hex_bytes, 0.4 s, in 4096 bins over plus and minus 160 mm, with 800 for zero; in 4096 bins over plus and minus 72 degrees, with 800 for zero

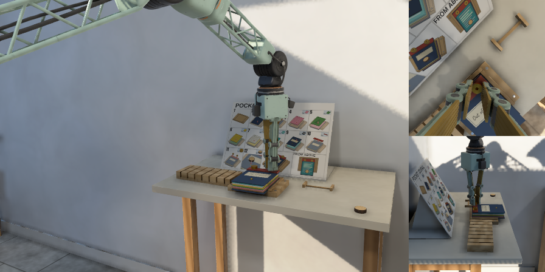R 219 340 1189, 0 100 0, 14 0 -99, 20. Base. Camera 423, -1 19 98, 100 4 0

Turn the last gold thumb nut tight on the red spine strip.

7FF80D8017F57FCBDCFFF800800800
